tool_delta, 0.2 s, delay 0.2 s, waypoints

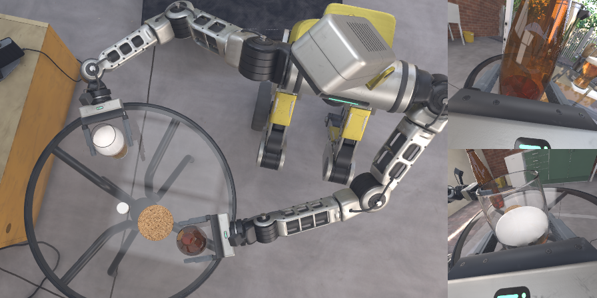R -306 1368 282, 25 24 -94, -97 0 -25, 91. L -102 1370 30, -98 9 -16, -16 0 99, 85. Camera 2178, 0 98 20, 100 0 0

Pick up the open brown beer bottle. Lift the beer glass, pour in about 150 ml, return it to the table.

R499500499500500500488 L500499499499499500488
